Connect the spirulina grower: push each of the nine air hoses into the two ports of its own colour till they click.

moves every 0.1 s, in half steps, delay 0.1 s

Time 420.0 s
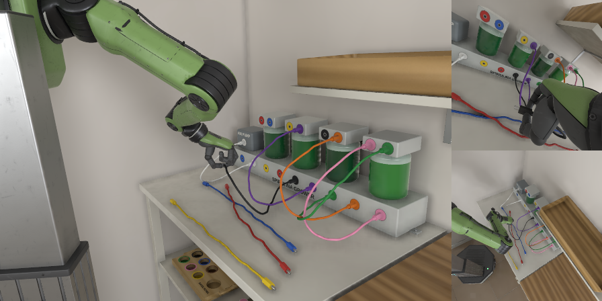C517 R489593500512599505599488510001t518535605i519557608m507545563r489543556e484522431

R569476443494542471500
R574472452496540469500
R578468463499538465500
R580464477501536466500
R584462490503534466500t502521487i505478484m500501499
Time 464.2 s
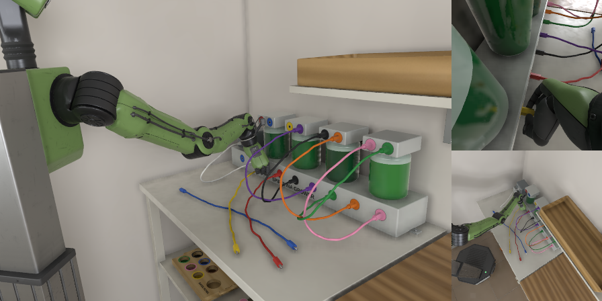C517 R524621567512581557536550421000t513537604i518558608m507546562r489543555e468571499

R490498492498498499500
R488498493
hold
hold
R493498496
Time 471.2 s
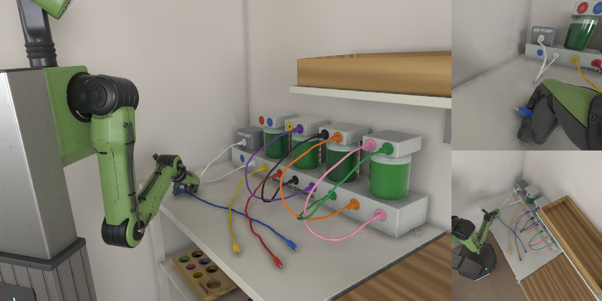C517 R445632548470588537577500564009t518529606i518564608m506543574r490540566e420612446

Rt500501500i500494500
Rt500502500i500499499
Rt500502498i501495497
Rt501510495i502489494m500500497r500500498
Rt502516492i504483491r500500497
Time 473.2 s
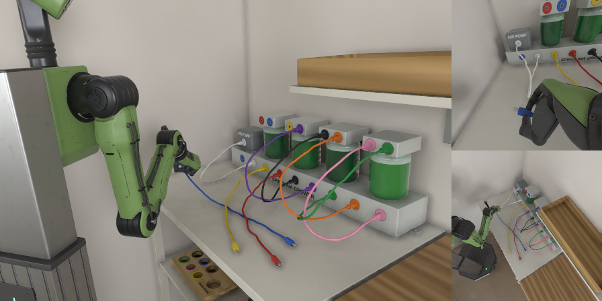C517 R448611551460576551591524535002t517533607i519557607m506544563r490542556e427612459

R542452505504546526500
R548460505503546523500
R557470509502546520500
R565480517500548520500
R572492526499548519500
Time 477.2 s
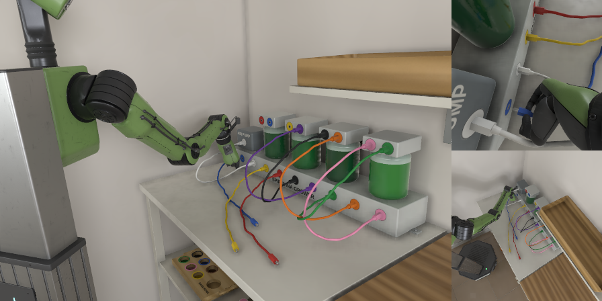C517 R495621600504562578530574440002t517534607i518556608m506545561r489544555e454581512

Rt504527481i506475480
hold
hold
hold
R508502501490496502500
R516502504482494506500t504523485i505478484
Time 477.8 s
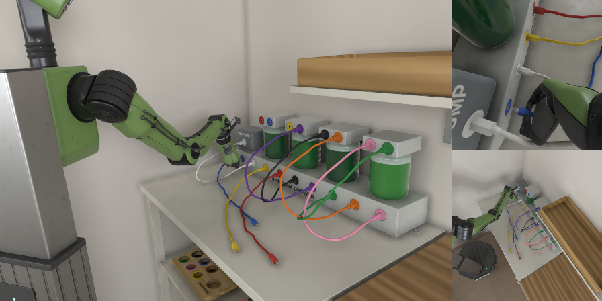C517 R495621600504562578530574440002t517534607i519556608m506545563r489544556e454581512

R516498504486496503500t503519489i504481488m500501498r500500498
R512500503493498501500t503516491i503484490r500500499
R508500501t504518489i504481488m500500499
R509498504t505521487i505479486m500499501
R509500504t505523484i505477483r500500501
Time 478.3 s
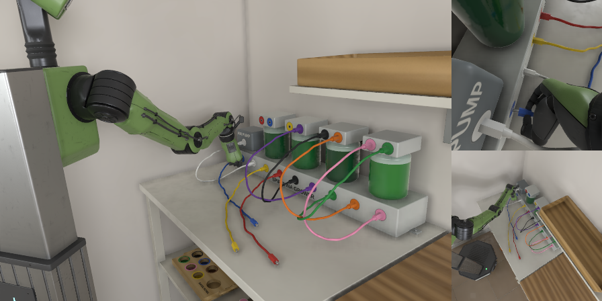C517 R498621601499569573530569435002t515534607i519556609m506546561r489544555e457572518

R507500503t506526482i506476481
Ri506475480
Rt507526482
R506498502
hold
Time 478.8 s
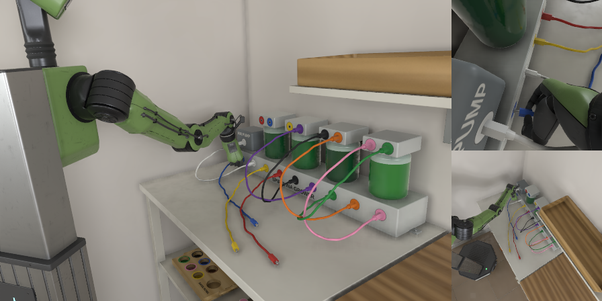C517 R499622601499569572530569434001t514535606i519556608m506545562r489544556e457571518

R504496502
R496496498
R490496493
R490498493
hold
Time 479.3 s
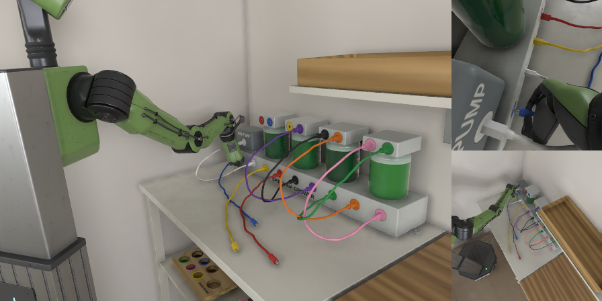C517 R498621601499569573530569434001t514535606i519556608m506545562r489544556e457573517

Rt506522485i505478484
Rt505518489i504481488m500501499r500500499
Rt505514492i503485491
R501500498500506500500t505513493i503486492
R501500498503514503500m500499501
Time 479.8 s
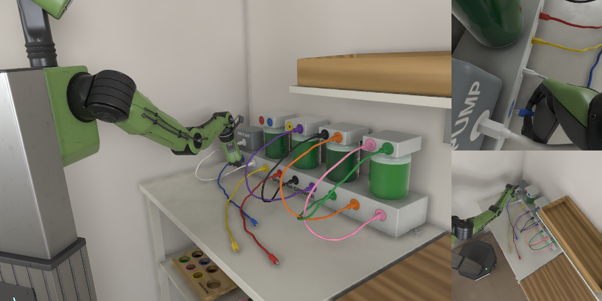C517 R497621601499569572530569434001t514534607i519556608m506546561r489544555e456573517

R504500502503512503500
R505500504502506501500
R507500505t504516491i503484490r500500501
R507500503t504519489i504482488
R507498503t505522487i505480486
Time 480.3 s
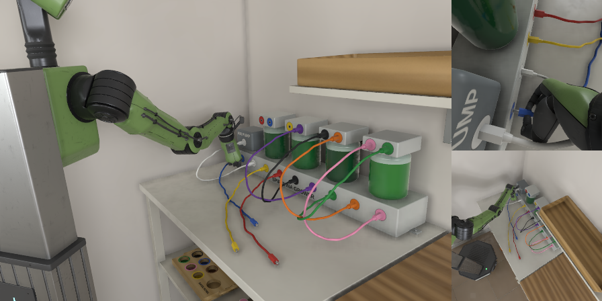C517 R498621601504568573524571434002t515534607i519556608m506545562r489544555e457573518

R507498503t506524484i505478483
R505498504t507526482i506476481
Rt507527481i506475480
hold
Rt507526482
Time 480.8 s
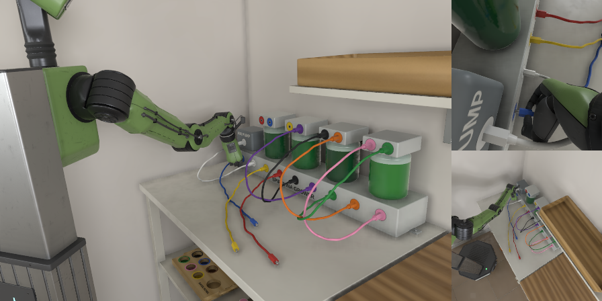C517 R499622602504568573524571433001t514534606i519556608m506545562r489544556e457571518

hold
R505494504
R506492507
R511492509
R518490510
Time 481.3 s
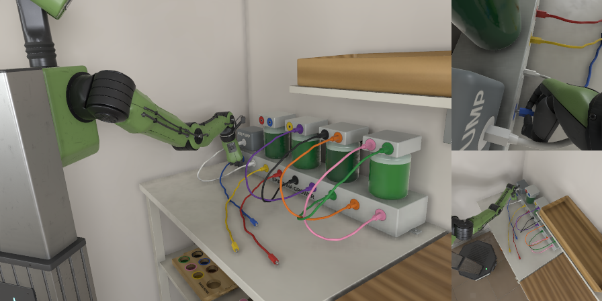C517 R499621602503568573524570433001t514535606i519556608m506545562r489544556e457570519

R519490510
R521490511
R524488515
R526488515503500497500
R524488515
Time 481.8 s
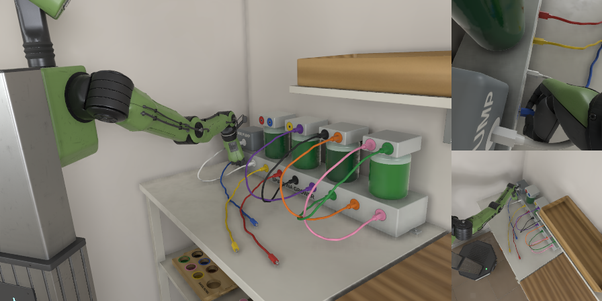C517 R501621603503569573524570433000t512536605i518557608m506545562r489544556e459565521

hold
R519488510503500499500
hold
hold
R509492504500500500500
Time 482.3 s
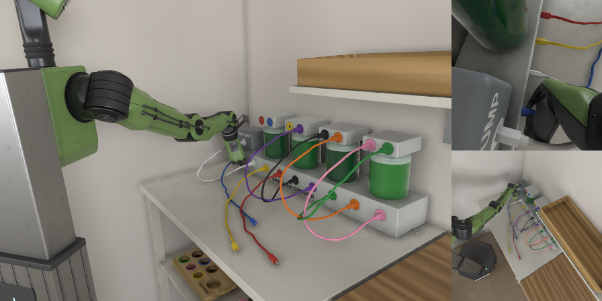C517 R502621604504568573524570433000t511537605i518557608m506545562r489544556e459564522

R498496499
R493496497
R491496496
R491496496
R493498497
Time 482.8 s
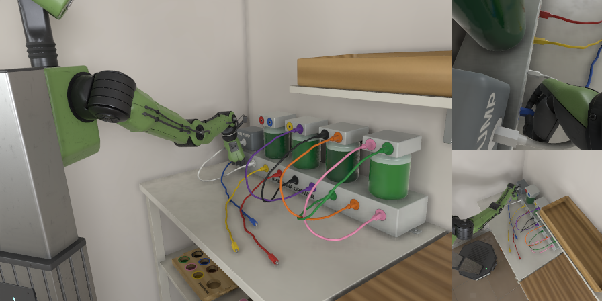C517 R501621603504568573524571433000t513536606i519557609m506545562r489544556e458567520

R496498498
R500498500
Rt506518489i504481486m500499503r501498502
Rt505505498i501496495m500498507r501497506
Rt504495501i499507499m500499506r501497509
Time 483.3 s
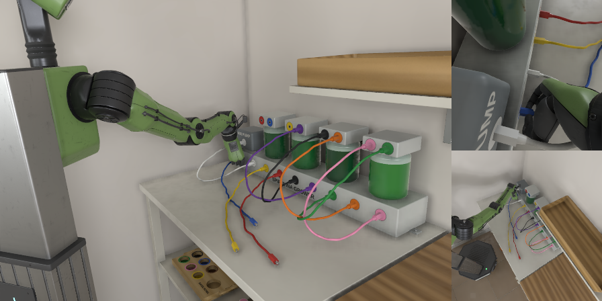C517 R501621603503568573524571433000t513536605i519557609m506545563r489543556e458566521

R499498497t505492501i499508499m500499508r500498509
Rt504492502i499507500m500500506r500500507
Rt502494501
Ri499500500m500501502r500501503
R500500500500500500500i500499500
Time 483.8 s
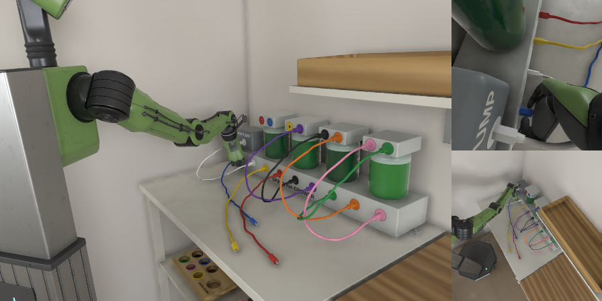C517 R501621603504568573524571433012t518528607i518566608m506543574r490540567e458567520

R495498496r499500500
R489496491t500500499
R482490481t500501499r500500499
R479480474501500498500r500500498
R483470463499500497500t499501500
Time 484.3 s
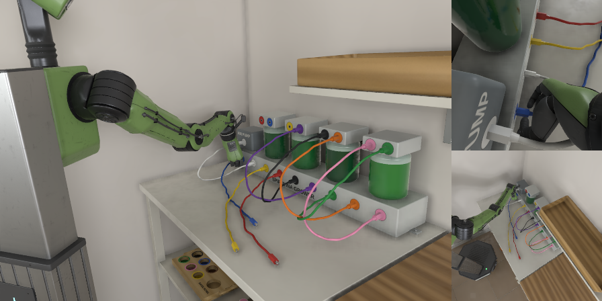C517 R499620601504568573524570433012t519527606i518565608m506544574r490540568e457572518

R489462454499502497500r500500499
R497458451497502497500t499501500
R499460452498502495500
R500464450498500495500
R498472447498500495500t499498500i499502500
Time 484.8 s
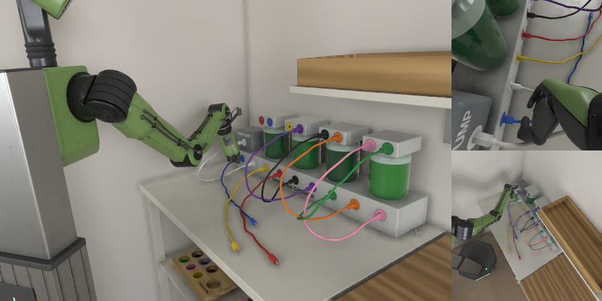C517 R497610590507569572526569432011t518529606i518565608m506544574r490541566e457582509

R506480446499500491500
R511488444500498489500i500502500
R510496441499494487500t500499500
R502500440500490485500
R487504438502488486500
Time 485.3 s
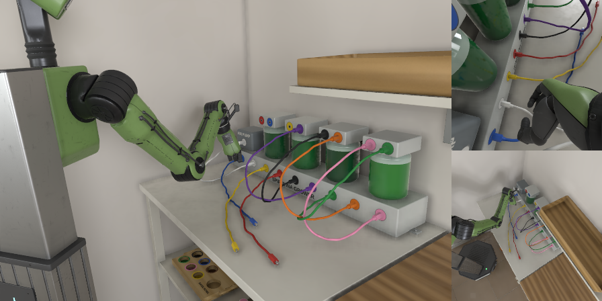C517 R498606575511568572533566432013t517527606i517567608m506544574r490541566e459590498

R470506433502484486500
R459504426502480486500
R456502419501476483500
R457502406497472481500
R461504397492472477500
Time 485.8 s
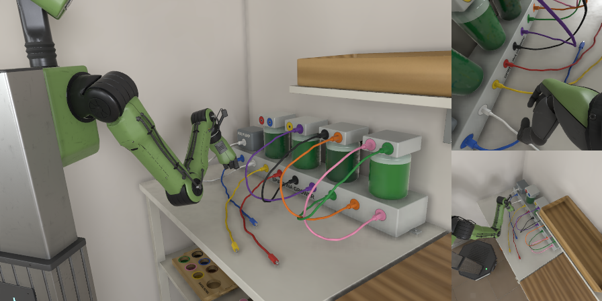C517 R491606556509566575552561440014t517527606i517568608m506544574r490541566e457602477

R468506395490474478500
R478508404486476481500
R486512425487484486500
R492516447488490493500
R496514474491496496500
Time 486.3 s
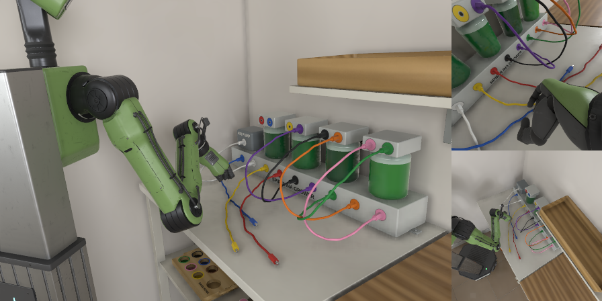C517 R483609530505571570574544449014t517527606i517568608m506544574r490541566e459604448

R499506493
hold
hold
R500500500500500500500
hold
R499492502e499494502
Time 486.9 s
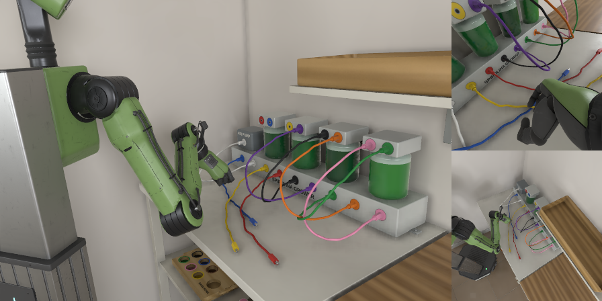C517 R483610526505574567576541449014t517527606i517568608m506544574r490541566e459604444

R499480502e499482502
R500468500e500468500
R498458499e500460500
R498448499e502456505
R500448500e502456505
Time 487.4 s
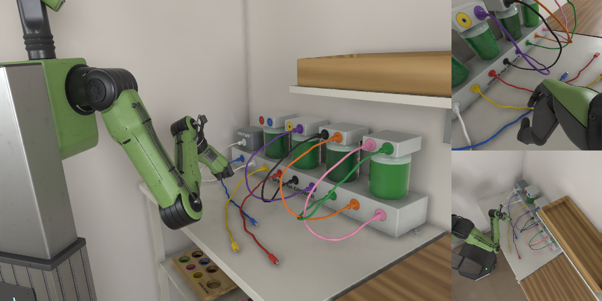C517 R483604526505574567576541449014t517527606i517568608m506544574r490541566e459598445

R502452501e503456503
R500456500e502458501
R500458500e500458500
R500458500e500458500
R500458500e500458500
